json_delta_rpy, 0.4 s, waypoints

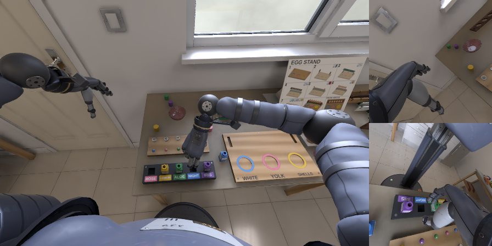R 346 -4 881, -1 0 -100, -96 28 1, 40, tips 15 19 124, 23 74 126, 6 75 126, -10 41 62, -22 40 56. L 441 378 1035, 0 0 -100, -100 0 0, 96, tips 15 12 123, 21 -106 124, 4 -106 125, -13 -107 122, -28 -104 102. Base. Head 9 53. Camera 125 10 1396, 60 9 -79, 15 -99 0

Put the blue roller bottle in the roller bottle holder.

{"right": {"position": {"x": 33.2, "y": -70.1, "z": -2.7}, "rotation": {"roll": -0.5, "pitch": -0.3, "yaw": -36.3}, "thumb": {"thumb_x": 0.2, "thumb_y": -1.0, "thumb_z": 0.0}, "index": {"index_x": 0.9, "index_y": -0.1, "index_z": 0.0}, "middle": {"middle_x": 0.0, "middle_y": 0.1, "middle_z": 0.0}, "ring": {"ring_x": 0.0, "ring_y": 0.3, "ring_z": 3.3}, "little": {"little_x": 0.0, "little_y": 0.0, "little_z": 2.0}}, "left": {"position": {"x": -0.5, "y": 1.0, "z": -0.1}}, "base": {"forward": -0.1, "left": 0.0, "turn_left": 0.0}}
